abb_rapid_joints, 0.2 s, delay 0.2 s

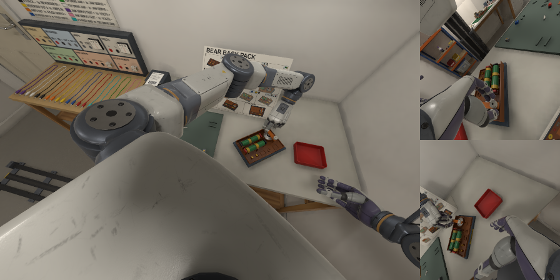R joints 46 69 -70 120 -99 34 -92, 443 -136 146, -18 89 -41, 79 -11 -60, 96, tips 15 -12 123, 21 106 124, 4 106 125, -13 107 122, -28 104 102. L joints 77 12 -100 38 114 -102 -143, 573 149 72, 0 0 -100, 98 19 0, 23, tips 15 -26 124, 24 -64 125, 7 -66 125, -10 -42 58, -22 -41 52. Torso joints 760. Base. Head 47 60. Camera 95 48 634, 33 36 -87, 74 -68 0
T_ROB_R: MoveAbsJ [46.1,68.7,-70.2,120.0,-98.5,34.2,-92.5], vmax, fine, tool0;
T_ROB_R: g_MoveTo 96.0;
T_ROB_R: Set_thumb [15.0,-12.1,123.1];
T_ROB_R: Set_index [21.1,105.7,124.2];
T_ROB_R: Set_middle [4.0,106.4,125.3];
T_ROB_R: Set_ring [-12.5,106.7,121.6];
T_ROB_R: Set_little [-28.1,104.4,102.2];
T_ROB_L: MoveAbsJ [77.2,12.0,-99.7,38.4,114.0,-102.4,-143.0], vmax, fine, tool0;
T_ROB_L: g_MoveTo 23.4;
T_ROB_L: Set_thumb [15.2,-26.3,124.2];
T_ROB_L: Set_index [23.6,-63.8,124.7];
T_ROB_L: Set_middle [6.6,-65.6,125.4];
T_ROB_L: Set_ring [-10.0,-41.8,57.6];
T_ROB_L: Set_little [-22.0,-40.6,52.4];
Set_torso [760.4];
Set_base [0.0,0.0,0.0];
Set_head [47.3,60.5];

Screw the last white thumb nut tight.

T_ROB_R: MoveAbsJ [46.1,68.7,-70.2,120.1,-98.5,34.3,-92.5], vmax, fine, tool0;
T_ROB_R: Set_thumb [14.9,-12.0,123.1];
T_ROB_R: Set_index [21.1,105.6,124.3];
T_ROB_R: Set_ring [-12.6,106.7,121.6];
T_ROB_R: Set_little [-28.1,104.3,102.2];
T_ROB_L: MoveAbsJ [75.2,27.0,-94.2,55.9,122.3,-80.8,-105.5], vmax, fine, tool0;
T_ROB_L: g_MoveTo 24.2;
T_ROB_L: Set_thumb [15.2,-27.2,124.4];
T_ROB_L: Set_index [23.5,-66.0,125.2];
T_ROB_L: Set_middle [6.6,-67.2,125.3];
T_ROB_L: Set_ring [-10.0,-40.2,65.3];
T_ROB_L: Set_little [-21.8,-40.0,58.0];
Set_torso [759.6];
